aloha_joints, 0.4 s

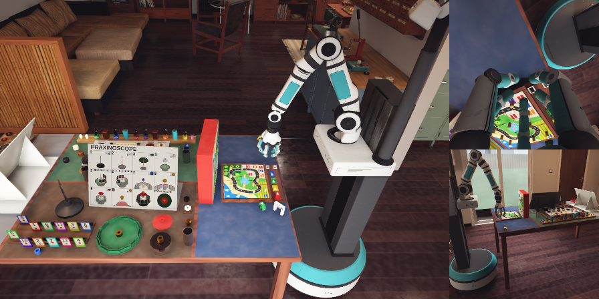R joints 18 20 139 -5 19 -110, 389 -111 859, 2 -3 -100, -11 99 -4, 41, tips 0 -28 146, 27 -9 147, 17 23 147, -17 23 147, -27 -9 147. Torso joints 689. Base. Camera 680 1213 1880, -3 -80 -60, -100 2 2
[0.307, 0.351, 2.424, -0.079, 0.340, -1.915, 0.26, 0.000, -0.028, 0.146, 0.027, -0.009, 0.147, 0.017, 0.023, 0.147, -0.017, 0.023, 0.147, -0.027, -0.009, 0.147, 0.689, 0.000, 0.000, 0.000]

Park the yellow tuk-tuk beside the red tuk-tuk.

[0.590, 0.457, 2.226, -0.034, 0.443, -2.156, 0.26, 0.000, -0.028, 0.146, 0.027, -0.008, 0.146, 0.017, 0.023, 0.147, -0.017, 0.023, 0.146, -0.027, -0.009, 0.147, 0.689, 0.000, 0.000, 0.000]
